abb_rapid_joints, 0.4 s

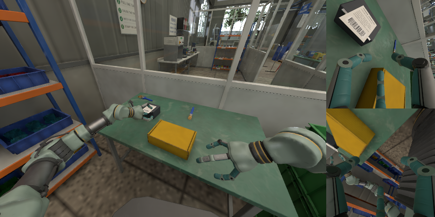R joints 66 59 -58 136 -109 74 58, 387 -110 166, 17 67 -72, -99 13 -10, 105, tips 0 -61 146, 52 30 147, -52 30 146. L joints 58 46 -53 88 -126 46 -10, 704 230 125, 75 -46 -48, 41 -24 88, 52, tips 0 37 146, 28 -16 146, -28 -16 146. Torso joints 305. Base. Camera 113 17 561, 83 16 -54, 19 -98 0
T_ROB_R: MoveAbsJ [66.2,58.9,-57.8,135.9,-109.0,73.8,57.8], vmax, fine, tool0;
T_ROB_R: g_MoveTo 104.7;
T_ROB_R: Set_thumb [0.0,-61.2,146.0];
T_ROB_R: Set_index [51.7,29.7,147.0];
T_ROB_R: Set_middle [-52.3,30.1,146.4];
T_ROB_L: MoveAbsJ [57.6,46.3,-52.9,88.3,-125.7,45.7,-10.1], vmax, fine, tool0;
T_ROB_L: g_MoveTo 51.6;
T_ROB_L: Set_thumb [0.0,37.1,146.0];
T_ROB_L: Set_index [28.1,-16.0,145.6];
T_ROB_L: Set_middle [-27.7,-15.9,145.8];
Set_torso [304.7];
Set_base [0.0,0.0,0.0];

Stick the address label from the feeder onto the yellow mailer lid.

T_ROB_R: g_MoveTo 105.1;
T_ROB_R: Set_thumb [0.0,-61.7,146.1];
T_ROB_R: Set_index [51.6,29.9,146.7];
T_ROB_R: Set_middle [-52.3,30.2,146.3];
T_ROB_L: MoveAbsJ [55.0,45.1,-51.7,78.2,-133.3,43.4,-4.1], vmax, fine, tool0;
T_ROB_L: g_MoveTo 50.9;
T_ROB_L: Set_thumb [0.0,33.7,147.0];
T_ROB_L: Set_index [29.5,-16.7,146.8];
T_ROB_L: Set_middle [-29.2,-16.7,147.0];
Set_base [0.0,-0.1,0.0];
